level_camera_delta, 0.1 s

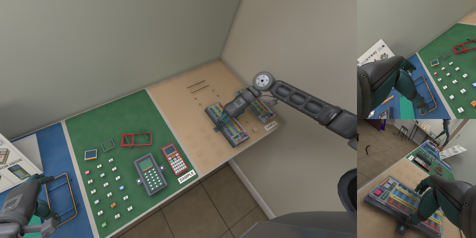R 278 637 360, -1 100 -1, -86 -1 -50, 72, tips 15 3 124, 24 89 125, 7 90 125, -10 42 56. L -319 519 24, -1 100 0, 51 0 -86, 96, tips 15 12 123, 21 -106 124, 4 -106 125, -13 -107 122. Base. Camera 1499, 6 87 49, 100 -7 0

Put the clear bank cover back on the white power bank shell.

R500500500500500500486t500502500i500500500m500499500r500500500 B500500500
